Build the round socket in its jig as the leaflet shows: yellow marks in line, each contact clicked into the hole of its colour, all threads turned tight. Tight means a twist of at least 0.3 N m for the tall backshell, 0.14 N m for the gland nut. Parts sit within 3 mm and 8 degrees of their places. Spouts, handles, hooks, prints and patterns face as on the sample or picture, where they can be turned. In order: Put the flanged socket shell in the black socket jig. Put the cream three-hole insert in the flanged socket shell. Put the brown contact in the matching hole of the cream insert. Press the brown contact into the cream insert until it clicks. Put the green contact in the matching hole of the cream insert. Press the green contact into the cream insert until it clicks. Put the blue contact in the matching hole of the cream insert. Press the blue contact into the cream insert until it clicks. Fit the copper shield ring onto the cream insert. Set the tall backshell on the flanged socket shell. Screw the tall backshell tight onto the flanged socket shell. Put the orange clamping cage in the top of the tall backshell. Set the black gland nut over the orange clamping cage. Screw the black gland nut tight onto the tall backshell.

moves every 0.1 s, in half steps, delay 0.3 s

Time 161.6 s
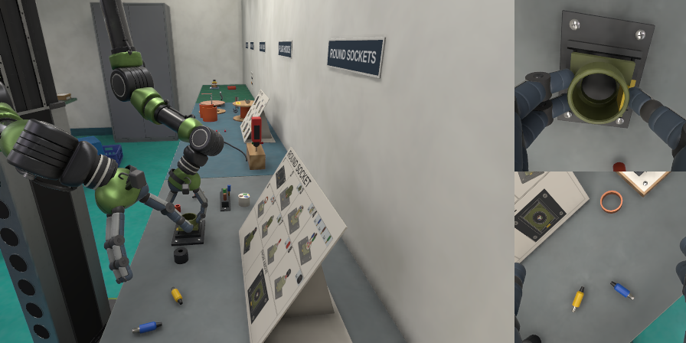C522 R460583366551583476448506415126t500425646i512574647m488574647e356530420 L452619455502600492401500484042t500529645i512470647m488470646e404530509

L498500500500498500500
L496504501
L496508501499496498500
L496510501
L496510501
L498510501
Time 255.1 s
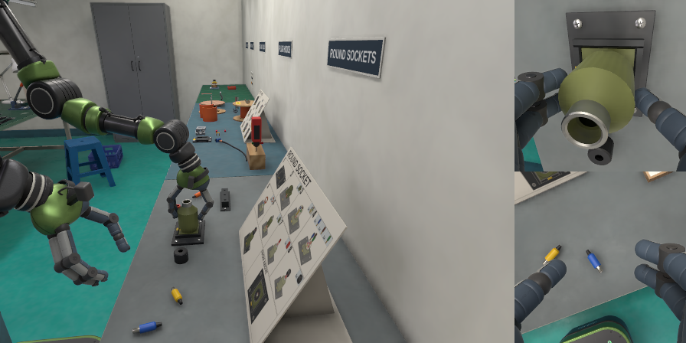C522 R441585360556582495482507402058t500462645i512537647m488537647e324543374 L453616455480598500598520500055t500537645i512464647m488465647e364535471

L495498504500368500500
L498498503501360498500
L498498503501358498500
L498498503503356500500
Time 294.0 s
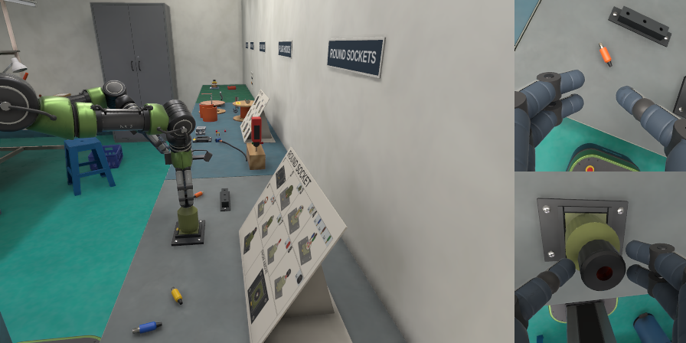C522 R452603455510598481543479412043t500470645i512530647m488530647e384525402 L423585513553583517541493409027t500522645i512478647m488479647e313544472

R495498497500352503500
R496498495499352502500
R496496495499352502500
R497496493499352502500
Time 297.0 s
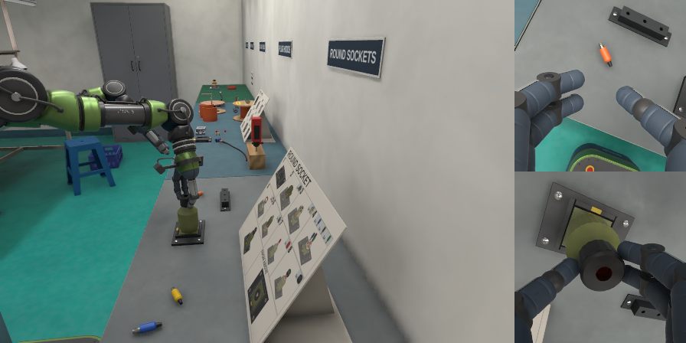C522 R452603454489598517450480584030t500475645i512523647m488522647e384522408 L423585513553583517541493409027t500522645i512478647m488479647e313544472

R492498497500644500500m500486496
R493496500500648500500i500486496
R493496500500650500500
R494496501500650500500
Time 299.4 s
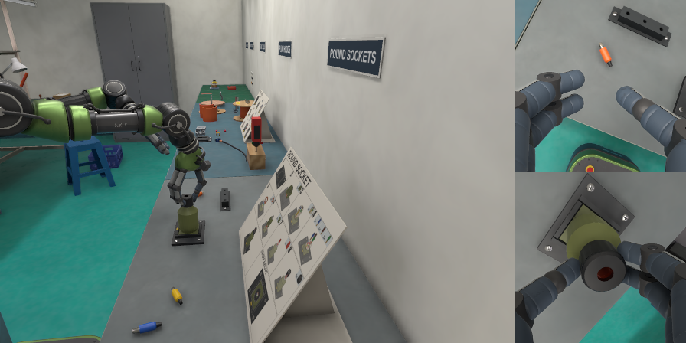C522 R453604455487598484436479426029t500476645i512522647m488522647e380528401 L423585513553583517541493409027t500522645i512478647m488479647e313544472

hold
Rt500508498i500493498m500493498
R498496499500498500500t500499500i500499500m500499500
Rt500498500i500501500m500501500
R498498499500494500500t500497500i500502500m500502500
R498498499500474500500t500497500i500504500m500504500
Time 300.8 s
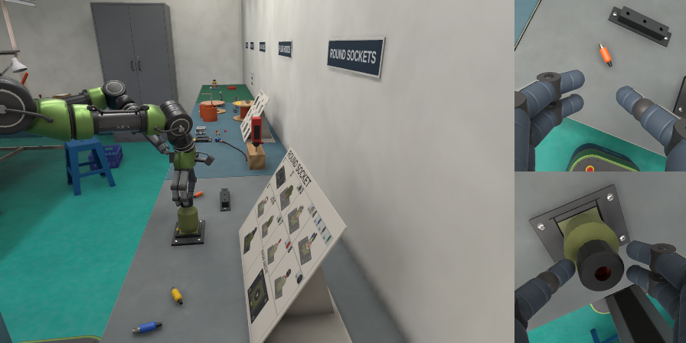C522 R452604455501598478505478402043t500470645i512530646m488530646e383526402 L423585513553583517541493409027t500522645i512478647m488479647e313544472

R495496497502352501500
R496498495500352503500
R495496497500352503500
R496498495500352503500
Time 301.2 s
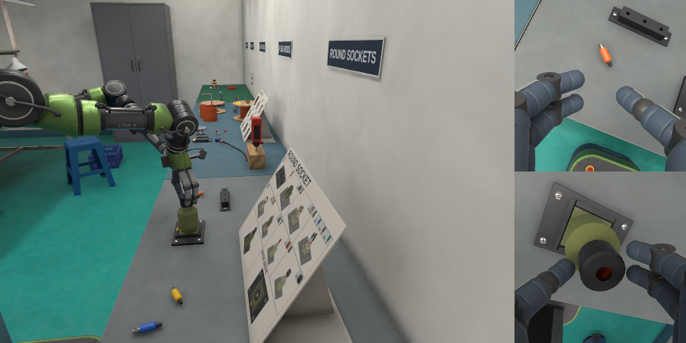C522 R452604455515598485567479429043t500470645i512530646m488530646e385524403 L423585513553583517541493409027t500522645i512478647m488479647e313544472

R495498494499352502500
R497496493499352502500
R497496493499352502500
R499496494499350502500
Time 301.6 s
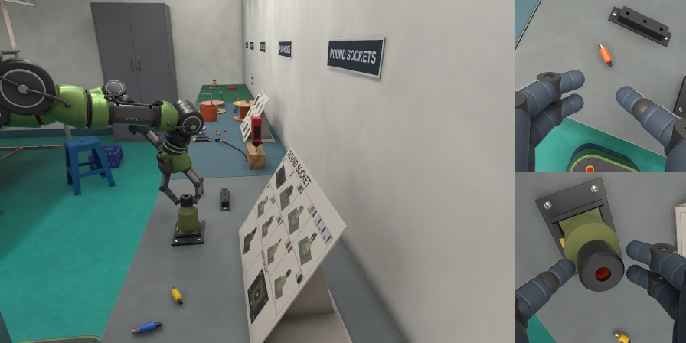C522 R452604455521598503597479510043t500470645i512530646m488530646e390518407 L423585513553583517541493409027t500522645i512478647m488479647e313544472

R499498494500350500500
R499498494500352500500
R499498494500352500500
R501498496498352499500
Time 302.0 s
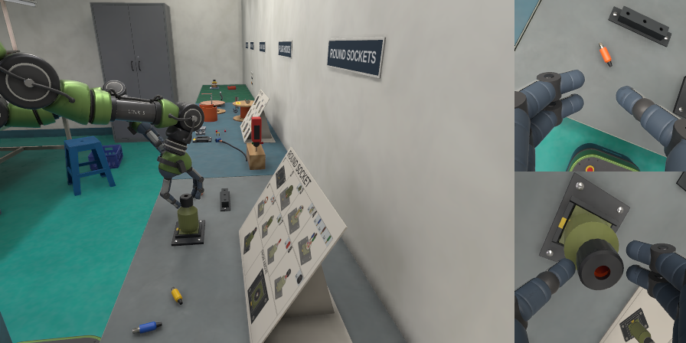C522 R452603455512598517559479578043t500470645i512530646m488530646e390517410 L423585513553583517541493409027t500522645i512478647m488479647e313544472

R502498497498354499500
R501498498498372499500
R501496498498396499500
R500498497498432499500
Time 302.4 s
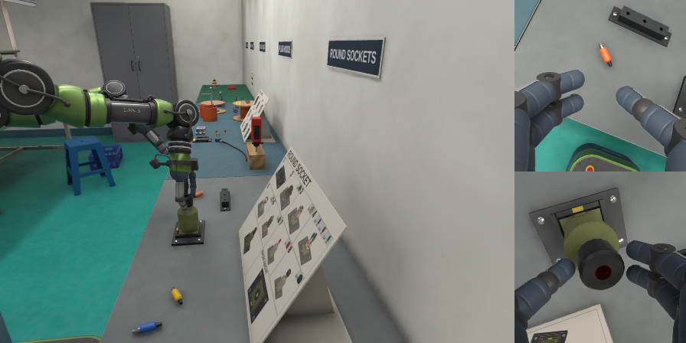C522 R452604454496598521484479596043t500470645i512530646m488530646e386520409 L423585513553583517541493409027t500522645i512478647m488479647e313544472

hold
hold
hold
hold
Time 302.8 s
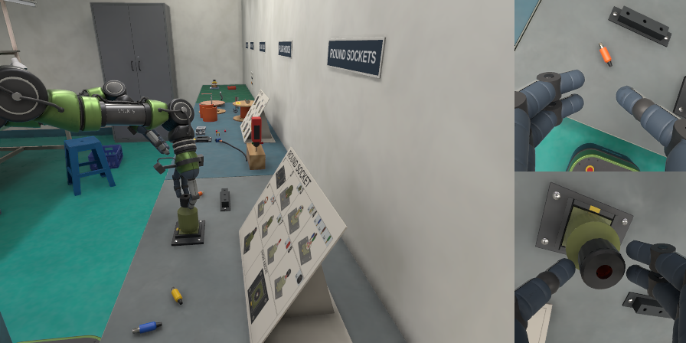C522 R453603454487598516443479579043t500470645i512530646m488530646e384523407 L423585513553583517541493409027t500522645i512478647m488479647e313544472

hold
R497500498500500500500t500504500i500495500m500495500
R497502498
hold
Rt500504500i500495500m500495500
Ri500495500m500495500
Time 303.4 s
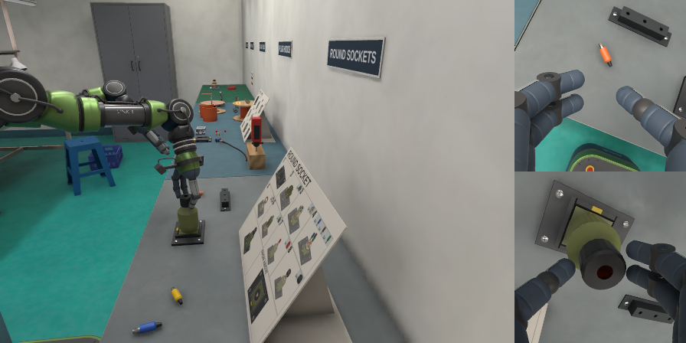C522 R453603454487598516441480578042t500470645i512529646m488529646e384523407 L423585513553583517541493409027t500522645i512478647m488479647e313544472

R498496499500504500500t500504500
R497498498500524500500t500500501i500499500m500499500
R497498498500552500500t500506498i500496498m500495498
R495498497500590500500t500513496i500491497m500490497
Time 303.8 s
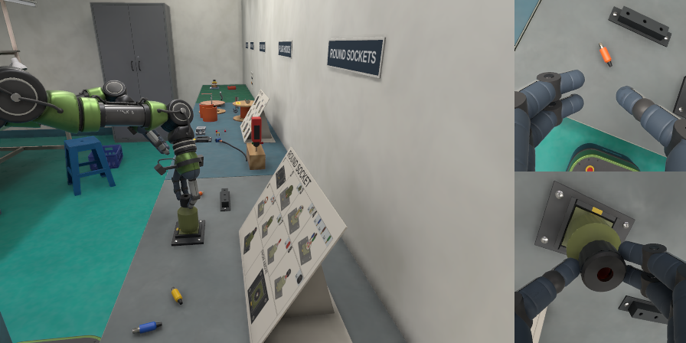C522 R452604454487598516441480578031t500475645i512523647m488523647e384523407 L423585513553583517541493409027t500522645i512478647m488479647e313544472

R495498497500618500500t500518493i500488496m500487496
R494498498500636500500t500516494
R492498497500644500500t500516494i500488496
R492496497500648500500m500487496
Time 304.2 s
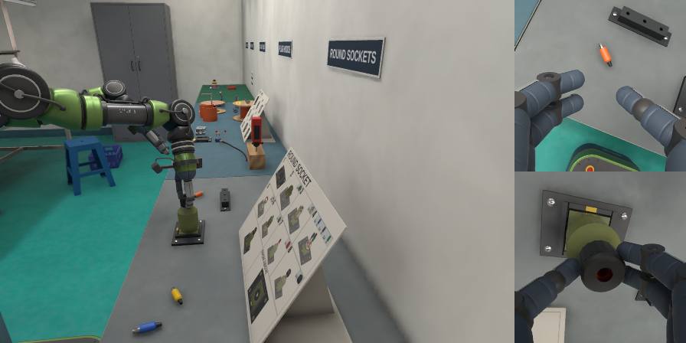C522 R452604454494598520476479595028t500476645i512522646m488522646e386520409 L423585513553583517541493409027t500522645i512478647m488479647e313544472

R494496498499650502500
R496496499499650502500t500515495
R494496501499650502500
R494498501500648500500
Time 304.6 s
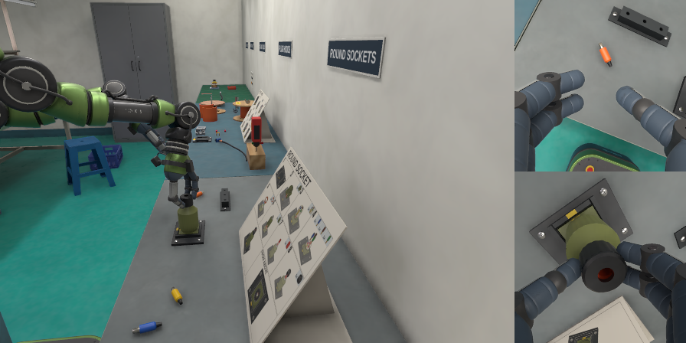C522 R452604455509598519542479588028t500477644i512522646m488522646e389518410 L423585513553583517541493409027t500522645i512478647m488479647e313544472

R496498502502648501500
R497498500502648501500
R499496502502650501500
R499498502502650501500
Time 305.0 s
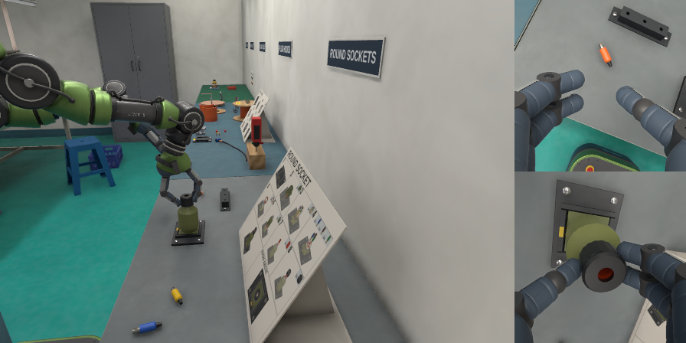C522 R452604455520598506593479529028t500477644i512522646m488522646e391517409 L423585513553583517541493409027t500522645i512478647m488479647e313544472

R499498502502650501500
R499496502500650500500
R500498500500650500500
R502498501501650498500
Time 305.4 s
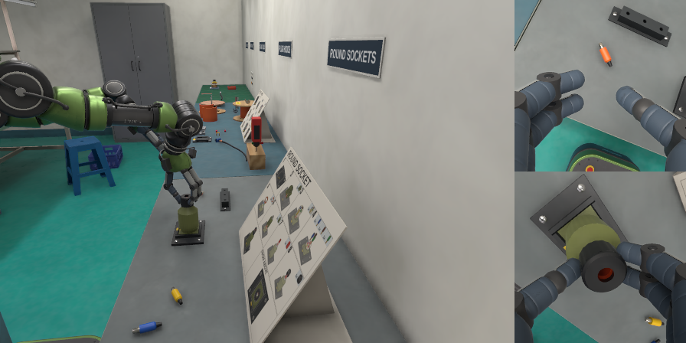C522 R452604455517598488580479443028t500477644i512522646m488522646e388521405 L423585513553583517541493409027t500522645i512478647m488479647e313544472

R502498501501648498500
R501498498501648498500
R503496500503644500500
R501496498504628498500
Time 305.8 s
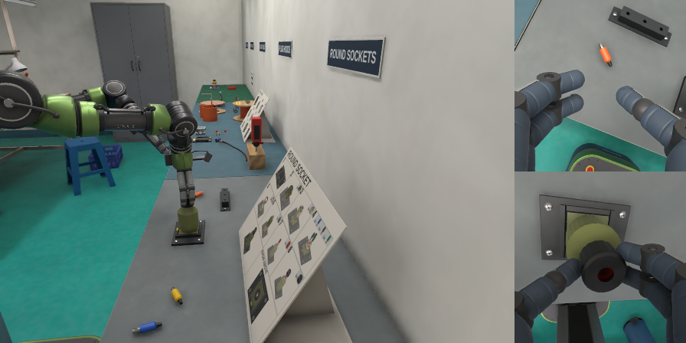C522 R452604455503598479513478403028t500477644i512522646m488522646e384525402 L423585513553583517541493409027t500522645i512478647m488479647e313544472

R500496500502604497500
R500496500501568498500
hold
hold
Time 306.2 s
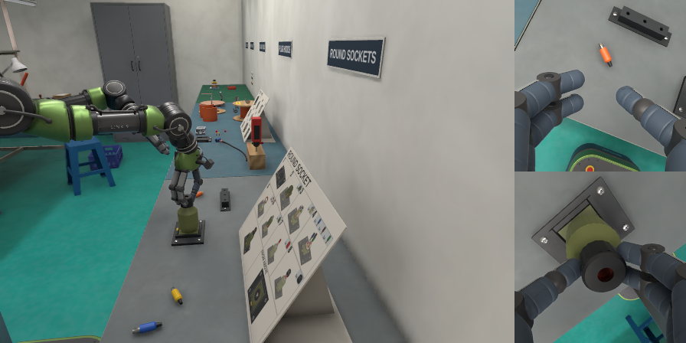C522 R453604455490598482451479415028t500477644i512522646m488522646e381527401 L423585513553583517541493409027t500522645i512478647m488479647e313544472

hold
R498496499500502500500
hold
hold
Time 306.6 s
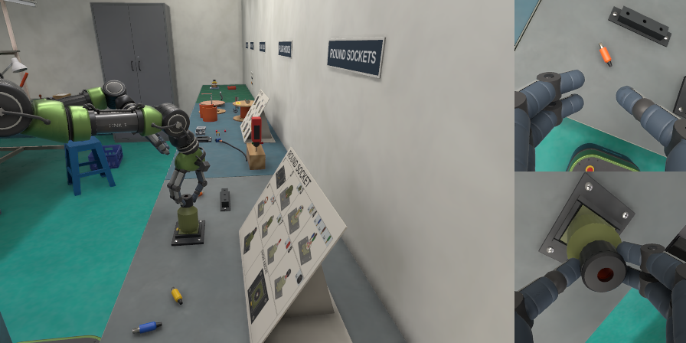C522 R453604455486598485433479428028t500477644i512522646m488522646e380528401 L423585513553583517541493409027t500522645i512478647m488479647e313544472

hold
R498498499500498500500t500508498i500494498m500493498
R498498499500496500500t500501500i500499500m500499500
Rt500499500i500501500m500501500
R497498498501494498500t500497500i500503500m500503500
R497498498501474498500t500496500i500503500m500503500
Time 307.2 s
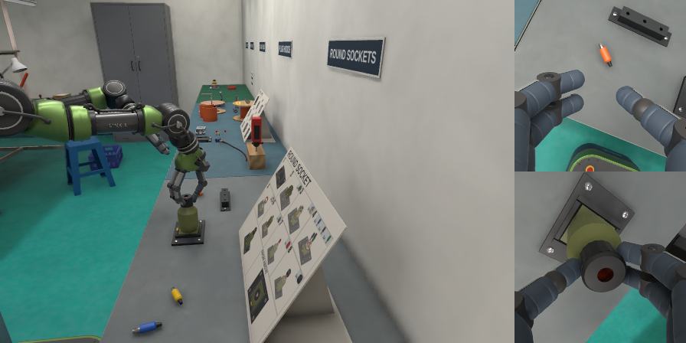C522 R453604455486598485434479428029t500476645i512523646m488523646e380528401 L423585513553583517541493409027t500522645i512478647m488479647e313544472

R497498498500448500500i500503500m500503500
R494498498500412500500i500503500m500503500
R494498498500384500500t500498500i500503500m500503500
R493498500500364500500
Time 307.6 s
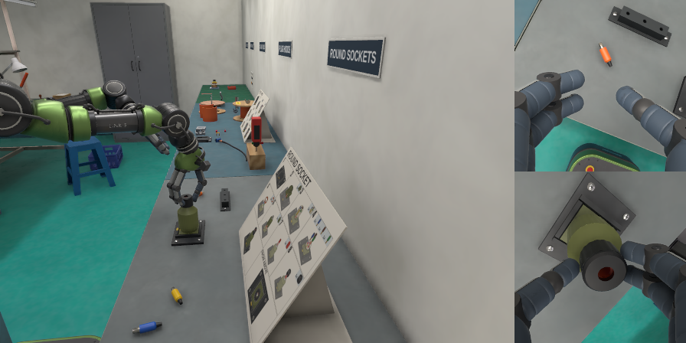C522 R452604455489598483442480421036t500472645i512526646m488526647e380528401 L423585513553583517541493409027t500522645i512478647m488479647e313544472

R494498501502354501500t500498501i500502500m500502500
R494496501502352501500
R494498498502352501500
R494498498502352501500
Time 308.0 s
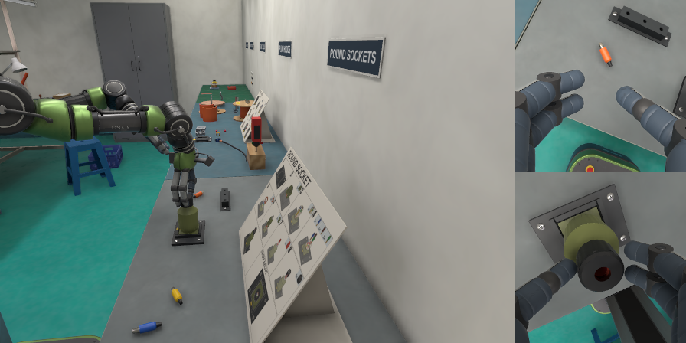C522 R452604455502598478505478402041t500470645i512529646m488529647e383526401 L423585513553583517541493409027t500522645i512478647m488479647e313544472

R495498497502352501500
R496496495502352501500
R496496495502352501500
R496496495500352503500
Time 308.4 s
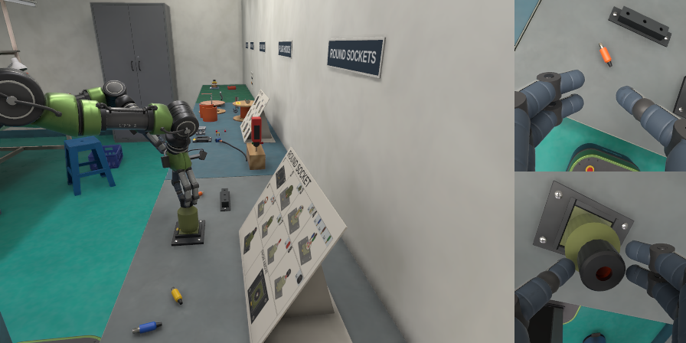C522 R452604455515598485567479429043t500469646i512529646m488529647e386523403 L423585513553583517541493409027t500522645i512478647m488479647e313544472

R496498495499352502500
R496496495499352502500
R496498495499350502500
R499496494499350502500
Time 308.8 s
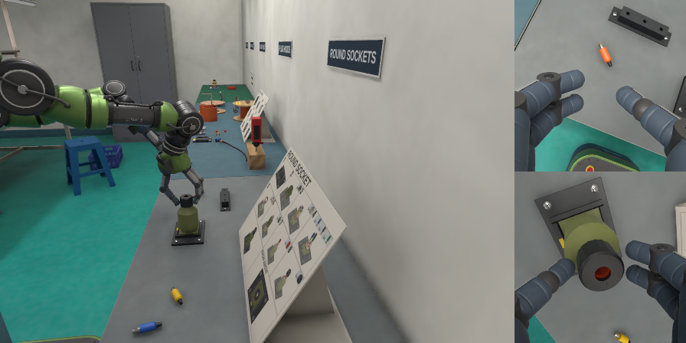C522 R452604455521598501598479500043t500469646i512529646m488530647e390519406 L423585513553583517541493409027t500522645i512478647m488479647e313544472

R499498494499352502500
R499498494499352502500
R499498494499352502500
R501498496498352499500
